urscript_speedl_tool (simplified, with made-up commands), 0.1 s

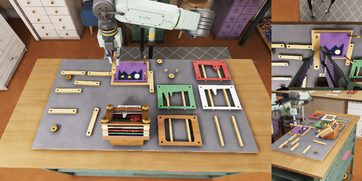R -104 534 496, 0 100 0, 100 0 -2, 17. Base. Camera 1508, -2 85 53, 100 2 0

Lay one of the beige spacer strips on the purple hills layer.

speedl(in_tool([0.000, 0.000, 0.000, 0.00, 0.00, 0.00]), a=5)
rq_move(229)
set_base([0.000, 0.000, 0.00])
